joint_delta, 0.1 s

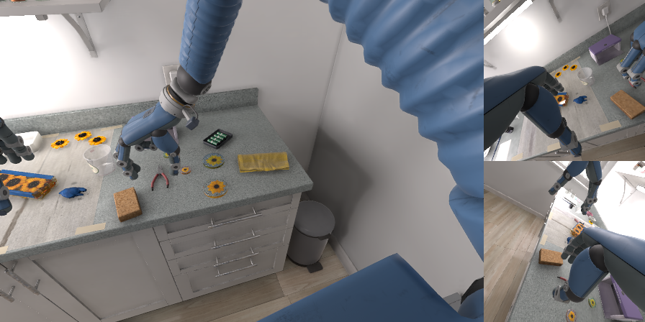R joints 130 -12 5 91 72 -37 -118, 700 1 122, 4 3 -100, 33 94 4, 89, tips 26 17 198, 41 132 199, 11 132 199, -18 64 107. L joints 150 2 -5 115 -58 4 55, 693 308 213, 0 0 -100, -100 0 0, 154, tips 26 17 196, 37 -167 198, 7 -168 200, -22 -169 194. Torso joints 352. Camera 100 -31 624, 69 -30 -66, -39 -92 0

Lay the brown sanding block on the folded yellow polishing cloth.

R455484527413391444535500t500500500i500500500m500501500r500500500 L500501501500499499500500
